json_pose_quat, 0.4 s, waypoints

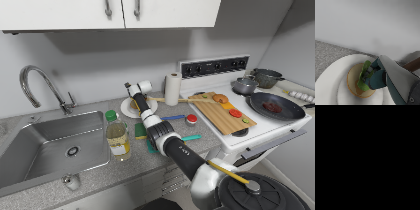R 731 -311 38, 15 20 -97, 86 -51 3, 0, tips 16 38 123, 17 52 124, 6 45 63, -10 43 56, -22 42 51. Base. Head -33 37. Camera 82 -51 552, 65 -43 -63, -54 -84 2
{"arm": {"position": [0.731, -0.311, 0.038], "rotation": [0.051, -0.862, -0.490, -0.118], "gripper": 0.000, "thumb": [0.016, 0.038, 0.123], "index": [0.017, 0.052, 0.124], "middle": [0.006, 0.045, 0.063], "ring": [-0.010, 0.043, 0.056], "little": [-0.022, 0.042, 0.051]}, "base": [0.000, 0.000, 0.000], "head": [-0.576, 0.646]}

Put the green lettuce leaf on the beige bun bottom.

{"arm": {"position": [0.731, -0.311, 0.036], "rotation": [0.051, -0.863, -0.489, -0.118], "gripper": 0.027, "thumb": [0.015, 0.017, 0.125], "index": [0.015, 0.077, 0.126], "middle": [0.006, 0.043, 0.073], "ring": [-0.010, 0.041, 0.062], "little": [-0.021, 0.039, 0.059]}}
